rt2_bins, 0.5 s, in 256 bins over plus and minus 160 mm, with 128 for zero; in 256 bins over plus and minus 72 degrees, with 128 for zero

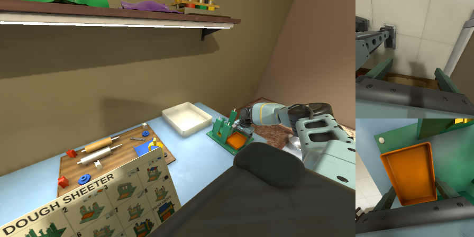R 347 -715 853, 0 -1 -100, 100 1 0, 96. L 14 323 417, -1 0 -100, 2 100 0, 110. Base. Camera 109 -49 1440, 67 -46 -59, -57 -82 0

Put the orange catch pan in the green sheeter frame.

0 129 128 124 128 128 128 47 128 128 128 128 128 128 0 128 128 128
